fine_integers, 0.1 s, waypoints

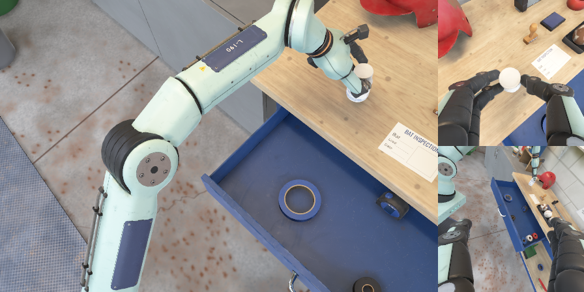R 544 -12 477, -3 81 -58, 88 30 37, 152, tips 0 -92 177, 15 90 178, -15 90 178. L 623 828 283, 59 11 -80, 19 -98 1, 34, tips 0 29 177, 15 -30 178, -15 -26 178. Camera 405 309 1078, -12 40 -91, 99 1 -12
54437,-1212,47703,-12325,-20937,-10512,15230,0,-9186,17667,1517,9024,17819,-1517,9023,17819,62315,82843,28325,-29188,-2840,-9702,3418,0,2890,17654,1517,-2996,17818,-1517,-2561,17778

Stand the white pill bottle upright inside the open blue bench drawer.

54387,-1214,47819,-12285,-20946,-10487,15230,0,-9174,17672,1517,9011,17824,-1517,9011,17824,61402,82578,30124,-29191,-2751,-9603,1938,0,1644,17292,1517,-2000,17554,-1517,-1772,17540
